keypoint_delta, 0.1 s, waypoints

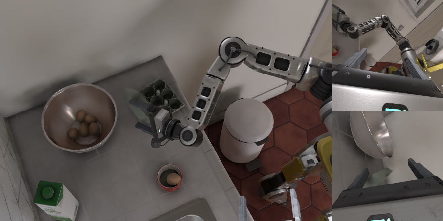R -126 1204 591, -85 22 49, -10 -96 25, 110. L 221 975 248, 10 27 96, 91 -42 3, 110. Camera 1345, -2 89 45, 100 2 0

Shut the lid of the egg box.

R518473514501503495497504496 L500500500
